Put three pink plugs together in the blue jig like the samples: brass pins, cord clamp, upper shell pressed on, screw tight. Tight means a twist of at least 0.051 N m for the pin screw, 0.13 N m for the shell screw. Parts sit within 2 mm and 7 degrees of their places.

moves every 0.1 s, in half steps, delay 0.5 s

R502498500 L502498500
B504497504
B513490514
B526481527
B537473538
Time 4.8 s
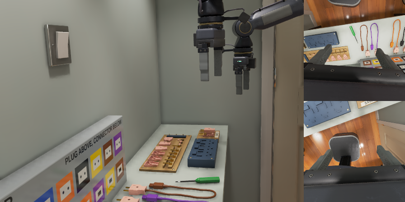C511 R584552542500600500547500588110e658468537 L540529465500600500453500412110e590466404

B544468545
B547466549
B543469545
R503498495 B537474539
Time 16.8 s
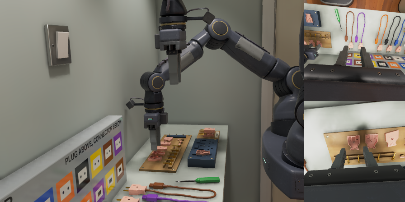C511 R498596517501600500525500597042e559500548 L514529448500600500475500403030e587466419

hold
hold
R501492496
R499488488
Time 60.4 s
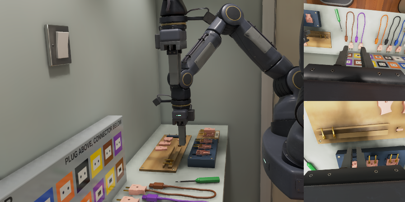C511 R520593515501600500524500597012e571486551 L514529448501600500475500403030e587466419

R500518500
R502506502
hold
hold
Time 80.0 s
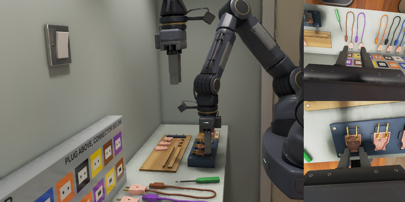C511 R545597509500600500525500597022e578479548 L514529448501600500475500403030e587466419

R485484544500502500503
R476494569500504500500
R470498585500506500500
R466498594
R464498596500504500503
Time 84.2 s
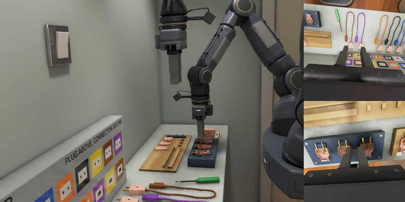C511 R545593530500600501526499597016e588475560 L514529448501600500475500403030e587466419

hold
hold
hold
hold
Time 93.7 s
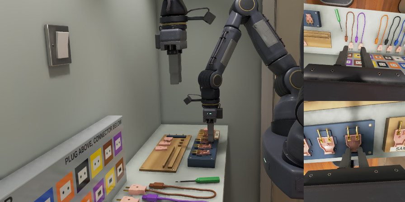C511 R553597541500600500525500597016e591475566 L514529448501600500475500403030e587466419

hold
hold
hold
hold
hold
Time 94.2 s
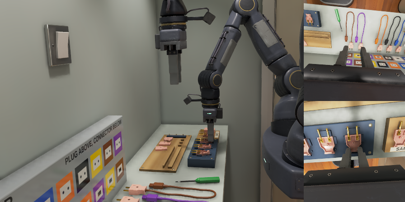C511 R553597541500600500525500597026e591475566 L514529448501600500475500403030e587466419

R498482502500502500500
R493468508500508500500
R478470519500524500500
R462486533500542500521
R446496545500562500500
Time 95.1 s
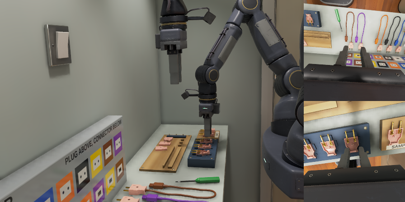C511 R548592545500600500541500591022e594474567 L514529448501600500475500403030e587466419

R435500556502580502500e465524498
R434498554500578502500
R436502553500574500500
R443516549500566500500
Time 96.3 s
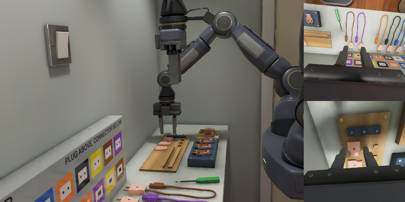C511 R513600573500600500597500475043e572490566 L514529448500600500475500403030e587466419

hold
R502504500
R502510500
R502512500
R502512500
hold
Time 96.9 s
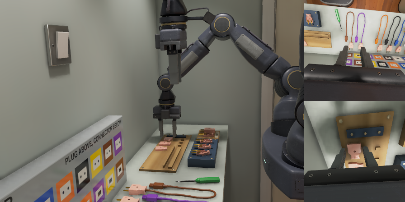C511 R513602573500600500597500475043e572491566 L514529448501600500475500403030e587466419

hold
hold
R502498500500500500460
R502500500500500500460
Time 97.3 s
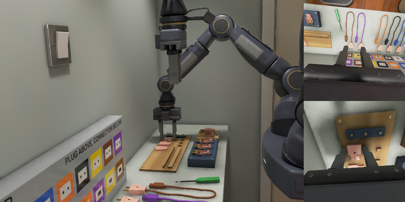C511 R513604573500600500597500475043e571492567 L514529448501600500475500403030e587466419

R502500500500500500460
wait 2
R502498500500500500490
R502498500500500500490
R500498500500500500490
hold
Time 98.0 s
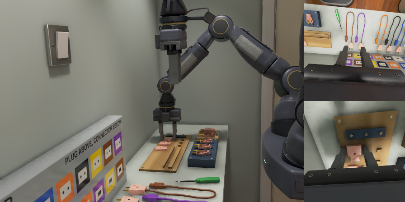C511 R513605573500600500597500475037e570492567 L514529448501600500475500403030e587466419

hold
hold
hold
hold
R502480502
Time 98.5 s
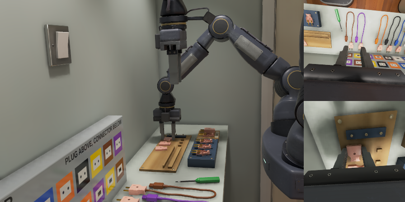C511 R513605573500600500597500475035e570492566 L514529448501600500475500403030e587466419

R504460499500498500500
R510444492500490500500
R519438484500480500500
R531452475500464500500
R543472462500448500500
R550490456500436500500
R553496453500430498500
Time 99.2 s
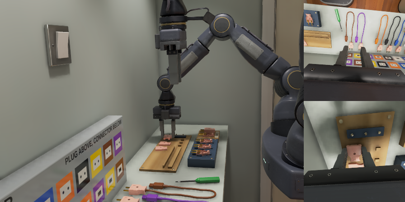C511 R514599573500600500597500476035e574488566 L514529448501600500475500403030e587466419

R553498453500430498500
R553498453500428500500
R553498451500428500500
R553498451500428500500e523490509
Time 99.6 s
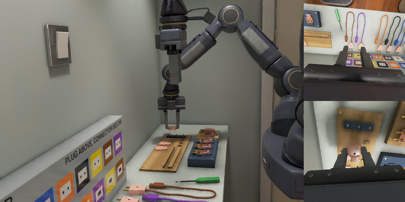C511 R521591567500600500600500507035e582481566 L514529448501600500475500403030e587466419

R553500453500430500500
R554500455500432498500
R548500459500438498500
R539500465500450500500
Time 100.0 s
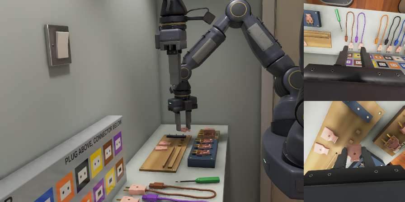C511 R532591557500600500582500557035e588477566 L514529448501600500475500403030e587466419

R527508475498470500500
R516516488498486500500
R507516496500494500500
R502508500
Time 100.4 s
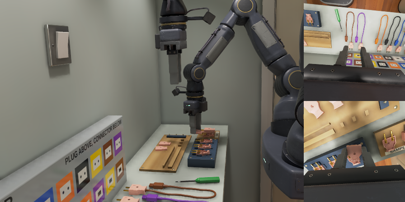C511 R542591547500600501544499590035e592475567 L514529448501600500475500403030e587466419

hold
hold
hold
hold
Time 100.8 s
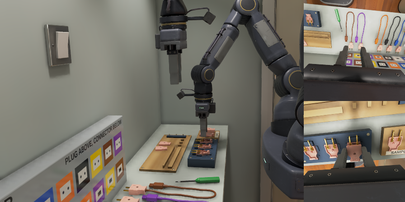C511 R547593542500600500525500597035e592476567 L514529448501600500475500403030e587466419

R502500500
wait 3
R502504502
R502508502
R502508502
R502508500
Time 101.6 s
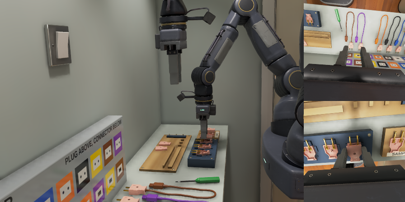C511 R547594542500600500525500597035e591476567 L514529448501600500475500403030e587466419

R502508500
R502508500
R502506500
R502506500
R502508500
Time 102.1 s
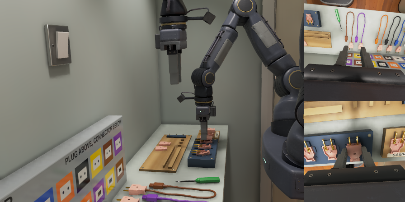C511 R547596542500600500525500597035e590476567 L514529448501600500475500403030e587466419

R502512500
hold
hold
R502506500498500500510
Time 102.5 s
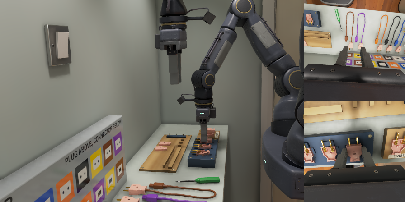C511 R547597542500600500525500597035e589477566 L514529448501600500475500403030e587466419

R502500500498500500507
R502498500500500500500
hold
hold
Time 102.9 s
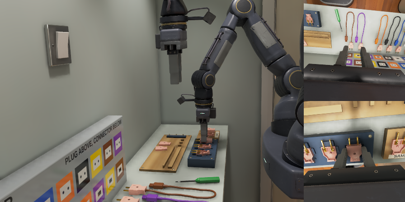C511 R547597542500600500525500597035e589477566 L514529448501600500475500403030e587466419

hold
hold
hold
hold
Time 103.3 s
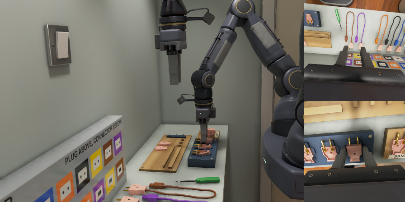C511 R547597542500600500525500597045e589477567 L514529448501600500475500403030e587466419

R500484502
R495472503
R477474509
R459486517
R436494526
R420498534
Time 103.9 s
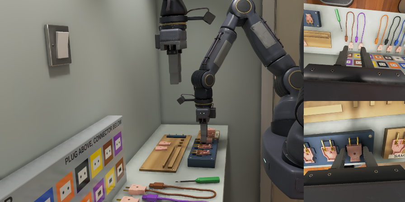C511 R547597542500600500525500597042e590477567 L514529448501600500475500403030e587466419

R410500536
R408500537
R412500536
R414504536
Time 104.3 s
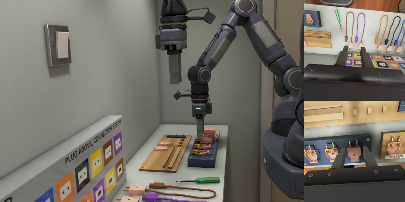C511 R540592545500600500525500597042e588478568 L514529448501600500475500403030e587466419

R432520527
R455536518
R475542510e469538507
R493534504
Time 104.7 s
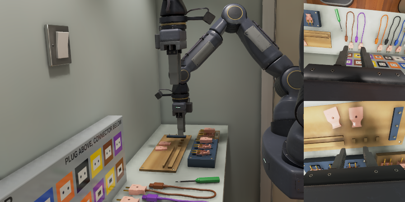C511 R521592553501600500525500597042e579486570 L514529448500600500475500403030e587466419

R500520502
hold
hold
hold
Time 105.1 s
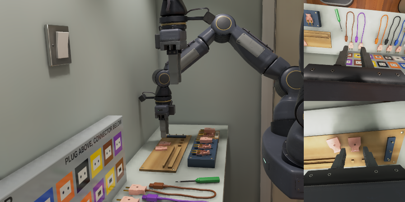C511 R508598558501600500525500597042e570495571 L514529448500600500475500403030e587466419

hold
R502504500
R502510500
R504514499
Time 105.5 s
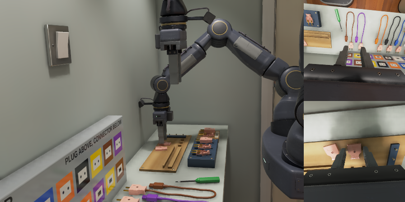C511 R507602558500600500525500597042e569496572 L514529448501600500475500403030e587466419

R504512499
hold
R502502500
hold
R500498500500502500460
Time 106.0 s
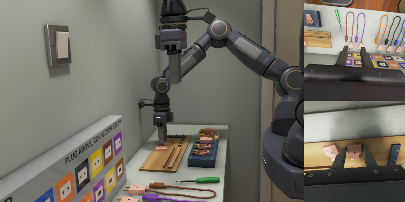C511 R507603558500600500525500597042e568497572 L514529448501600500475500403030e587466419

R500498500500502500460
R502498500500500500460
hold
R502498500500500500465
hold
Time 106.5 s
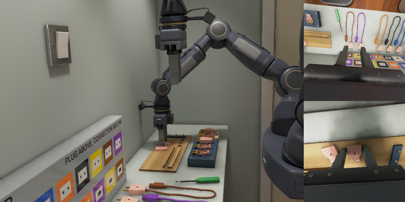C511 R508605558500600500525500597042e568498572 L514529448501600500475500403030e587466419

hold
hold
hold
hold
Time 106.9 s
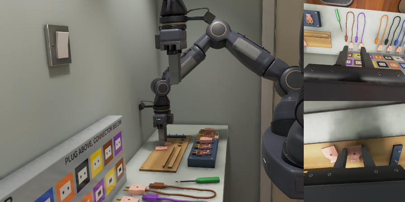C511 R508604558500600500526500597035e568498571 L514529448501600500475500403030e587466419

R502480502
R504458499
R512440489
R526436478
R547454461
R567476442
R579492431
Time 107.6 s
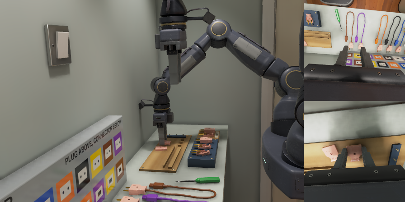C511 R508601558500600500526500597035e570496571 L514529448501600500475500403030e587466419

R582498428
R584500428500498500500
R584498428
R572498437
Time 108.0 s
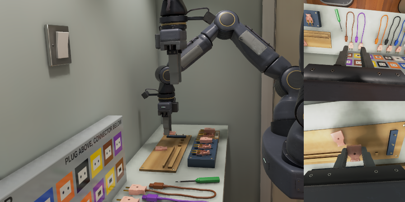C511 R517591550500600500526500597035e577486568 L514529448501600500475500403030e587466419

R560500446e515486484
R540510467
R523516483
R509514494
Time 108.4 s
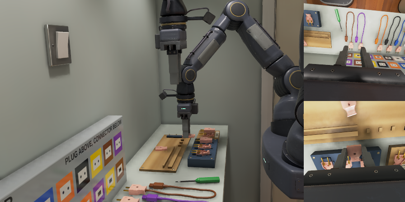C511 R534591535500600501525499597035e584479562 L514529448501600500475500403030e587466419

R502508500
hold
hold
hold
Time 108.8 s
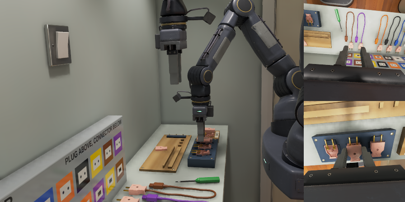C511 R542593527500600500525500597035e585477559 L514529448501600500475500403030e587466419

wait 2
R502504502498502500500
R502508502
R502510502500502500500
R502508500
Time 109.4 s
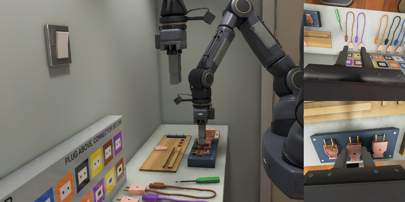C511 R542594526500600500525500597035e584477559 L514529448501600500475500403030e587466419

R502508500
R502508500
R502506500
R502508500
R502510500
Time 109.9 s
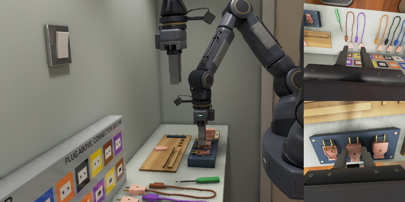C511 R543596527500600500526500597035e583478558 L514529448501600500475500403030e587466419

R502514500
hold
hold
R502508500500500502510
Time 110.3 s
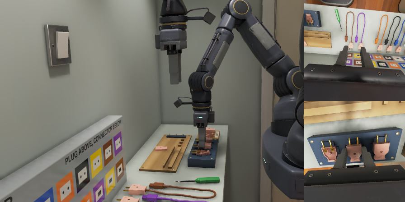C511 R543597527500600500526500597035e582479558 L514529448501600500475500403030e587466419

R502502500500500502507
R502500500
hold
hold
hold
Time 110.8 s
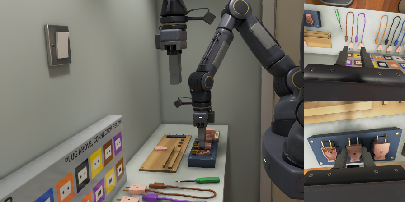C511 R543597527500600500526500597035e582479558 L514529448501600500475500403030e587466419

R502498502
hold
hold
hold
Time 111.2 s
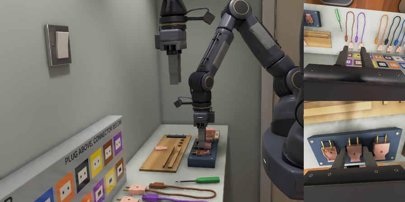C511 R543597526500600500526500597042e582479558 L514529448501600500475500403030e587466419

R500484500
R495472503
R478474511500496500500
R457486520500492500500
R435496529500490500500
R420498534500488500500
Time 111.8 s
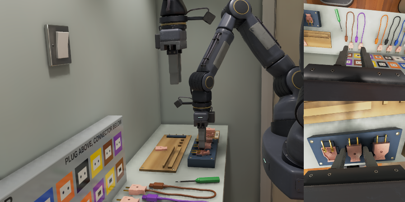C511 R543597527500600500526500597042e583478558 L514529448501600500475500403030e587466419

R410498538500486500500
R409500541500486500500
R409502541500486500500
R414504538500486502500
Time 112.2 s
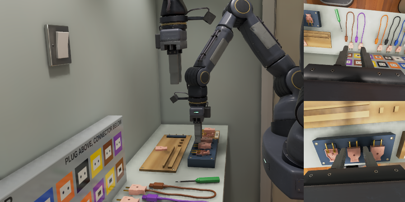C511 R536592529500600500522500597042e582480561 L514529448501600500475500403030e587466419

R431518530500488502500
R453534521500492502500
R476540512
R493536506
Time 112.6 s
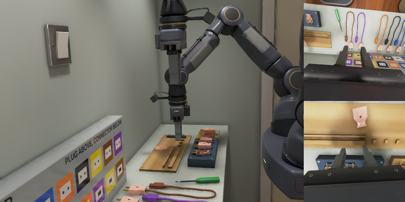C511 R517593538501600500513500599042e573488564 L514529448500600500475500403030e587466419

R502520500
hold
hold
hold
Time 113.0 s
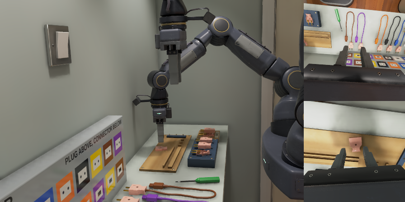C511 R503598544500600500505500600042e565497565 L514529448500600500475500403030e587466419

hold
R500504502
R500510502
R502514502
